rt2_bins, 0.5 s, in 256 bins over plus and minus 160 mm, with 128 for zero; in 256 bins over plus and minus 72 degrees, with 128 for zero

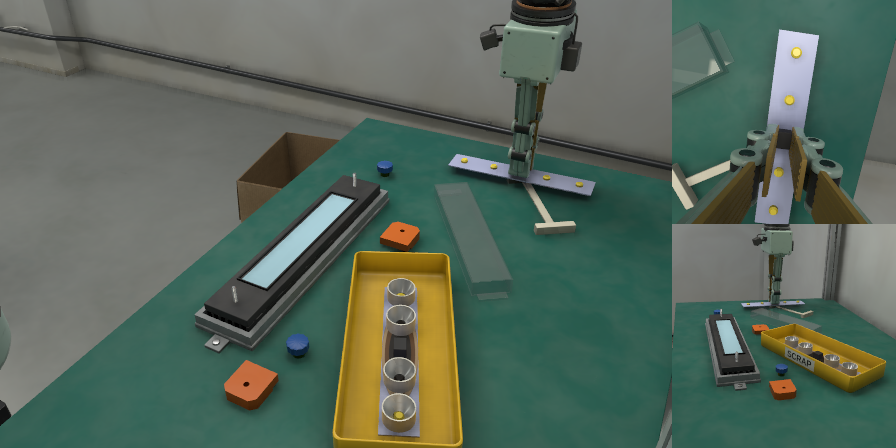R 714 -709 43, 1 0 -100, 100 2 1, 15. Camera -242 -914 578, 70 42 -57, 49 -87 -4

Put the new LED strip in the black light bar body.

0 104 143 169 128 128 116 241
